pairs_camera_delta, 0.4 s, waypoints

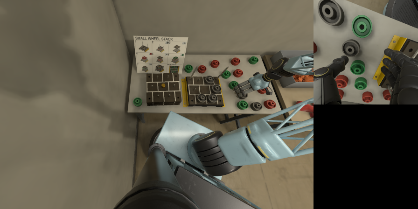R 683 -109 834, -2 32 95, -97 22 -9, 101, tips 0 -63 176, 30 60 178, 0 61 179, -30 60 178. Base. Camera 868, 0 -33 -94

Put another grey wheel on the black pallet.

position x=+59 y=+4 z=+34 rotation rx=+0.2 ry=+2.7 rz=+6.2 grip=+1 thumb thumb_x=+0 thumb_y=+0 thumb_z=+0 middle middle_x=+0 middle_y=+0 middle_z=+0 ring ring_x=+0 ring_y=+0 ring_z=+0 | base forward=+0 left=+0 turn_left=+0.0
